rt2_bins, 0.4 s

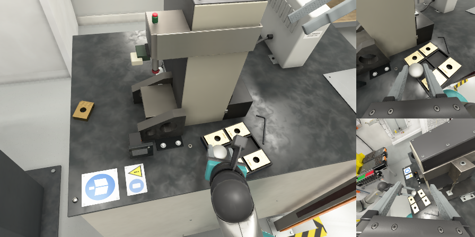R 397 110 370, 3 79 -62, 87 -32 -37, 80. L 308 233 61, 71 -28 -65, -37 -93 0, 41. Camera 55 441 623, 54 -18 -82, -22 -97 7

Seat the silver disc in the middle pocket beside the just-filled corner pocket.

0 128 128 128 128 128 128 0 132 110 116 128 128 136 157
